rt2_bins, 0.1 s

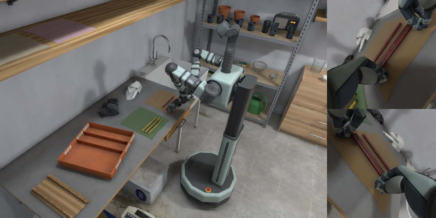R 387 -75 863, 4 2 -100, 99 12 4, 0, tips 12 37 105, 18 46 106, 3 43 105, -10 39 102. L 389 87 863, 2 -2 -100, -99 13 -3, 0, tips 12 -36 105, 18 -44 106, 3 -45 106, -11 -38 103. Base. Camera -305 1377 2039, 41 -67 -62, -84 -54 3

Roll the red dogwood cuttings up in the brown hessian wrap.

0 128 128 128 128 128 128 255 129 129 129 128 127 128 128 126 128 128 128 128 128 128 129 128 128 128 255 128 128 128 128 126 129 128 129 128 128 128 128 128 128 128
